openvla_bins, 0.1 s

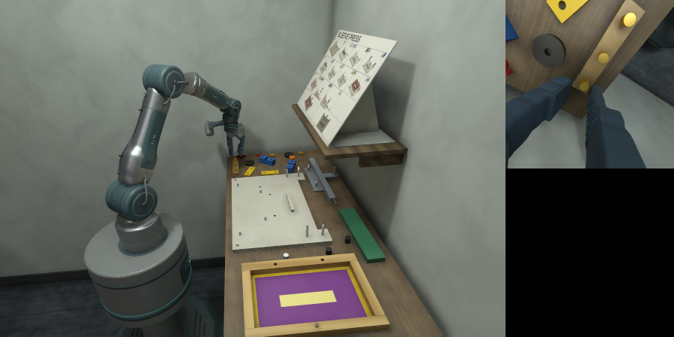R -98 -75 1463, 1 81 59, -94 20 -26, 26. Base. Camera 1491, -6 -88 -48

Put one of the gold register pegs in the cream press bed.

129 134 132 128 128 128 73 128 128 128
